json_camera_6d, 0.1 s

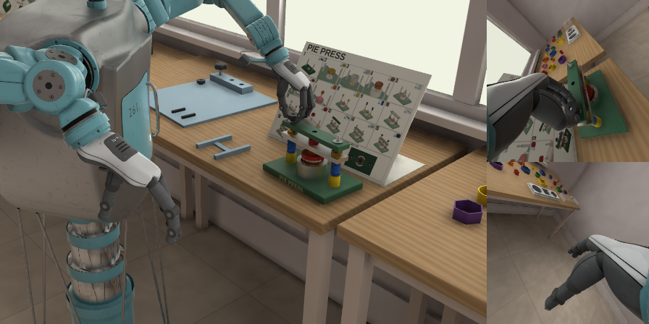R -151 86 843, -2 90 44, 92 19 -35, 96, tips 15 -12 123, 21 106 124, 4 106 125. L 129 -122 1502, 1 90 43, -85 -22 48, 23, tips 14 -26 124, 24 -64 126, 6 -64 125. Base. Camera 710, 1 -90 -44
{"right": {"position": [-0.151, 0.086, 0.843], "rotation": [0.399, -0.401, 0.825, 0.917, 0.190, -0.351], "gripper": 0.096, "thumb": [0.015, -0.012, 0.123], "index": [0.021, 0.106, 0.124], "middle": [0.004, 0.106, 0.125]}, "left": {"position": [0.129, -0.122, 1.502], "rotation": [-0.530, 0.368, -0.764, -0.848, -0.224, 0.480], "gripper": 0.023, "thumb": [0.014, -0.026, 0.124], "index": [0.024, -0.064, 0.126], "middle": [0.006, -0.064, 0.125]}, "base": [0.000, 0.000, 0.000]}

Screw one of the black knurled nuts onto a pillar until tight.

{"right": {"position": [-0.151, 0.086, 0.843], "rotation": [0.399, -0.400, 0.825, 0.917, 0.189, -0.352], "gripper": 0.096, "thumb": [0.015, -0.012, 0.123], "index": [0.021, 0.106, 0.124], "middle": [0.004, 0.106, 0.125]}, "left": {"position": [0.128, -0.121, 1.503], "rotation": [-0.743, 0.279, -0.608, -0.669, -0.314, 0.674], "gripper": 0.008, "thumb": [0.016, -0.041, 0.120], "index": [0.022, -0.052, 0.123], "middle": [0.006, -0.055, 0.122]}, "base": [0.000, 0.000, 0.000]}
